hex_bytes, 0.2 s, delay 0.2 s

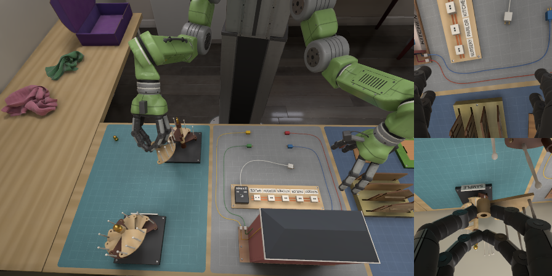R -176 516 309, -7 78 -62, 99 -1 -12, 12, tips 18 -13 146, 18 15 146, -18 5 146, -18 -7 146. L 404 595 269, -18 98 -9, 22 13 97, 126, tips 18 74 147, 18 -74 147, -18 -74 147, -18 74 147. Base. Camera 734, -2 84 54, 100 3 0

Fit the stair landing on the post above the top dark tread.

9208A265E8487F086CFF9800800800800800800800800800800800800800800800800800800000800800800800800800800800800800800800800800800
